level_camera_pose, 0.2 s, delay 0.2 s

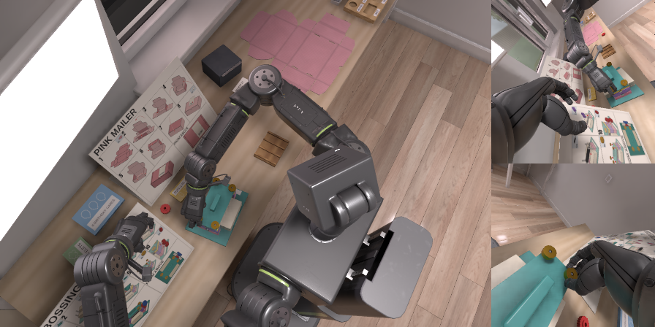R -120 1065 258, -1 100 -6, -25 -6 -97, 15, tips 9 25 103, 19 52 105, 2 53 105, -9 36 47, -18 35 43. L -227 854 160, 0 100 0, -17 0 -99, 40, tips 12 -13 104, 20 -66 105, 6 -66 105, -8 -34 55, -18 -33 50. Base. Camera 1178, 2 92 38, 100 -2 0
R470766315499600494475494403015t500500500i500500500m500500500r500500500l500500500 L443714290500600500483500401040t500500500i500500500m500500500r500500500l500500500 B500500500

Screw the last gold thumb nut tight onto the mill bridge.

R469766315499600494473494404000t511533484i498482493m503483491l501499501 Lt500501500
